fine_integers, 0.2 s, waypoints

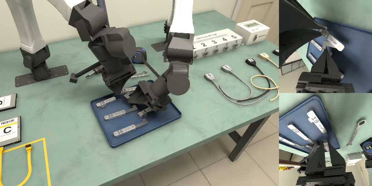R 311 -70 898, 6 40 -92, -99 15 0, 14. L 355 -38 884, -8 -71 -70, -16 70 -69, 0. Camera 774 -198 1363, -64 30 -71, 41 91 1
31051,-7017,89778,-18321,21225,3886,1398,35520,-3834,88362,1698,-27686,11494,0

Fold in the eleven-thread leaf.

30959,-6911,89793,-18333,21199,3983,397,34175,-4424,88449,1692,-27600,11554,0
